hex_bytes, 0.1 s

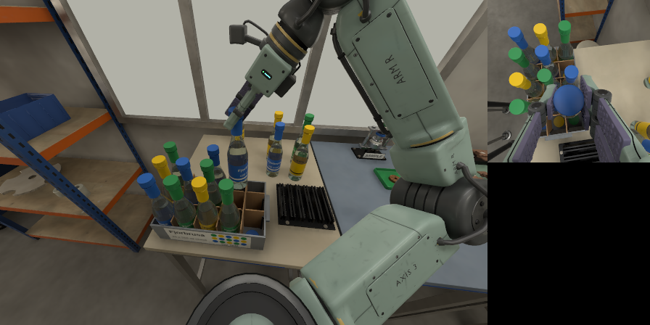R -21 165 330, -55 82 14, 25 0 97, 29. Base. Head 6 42. Camera 508, 0 67 74, 100 0 0

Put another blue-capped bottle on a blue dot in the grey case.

7FE78182A8487FC79CFD1800800800800800
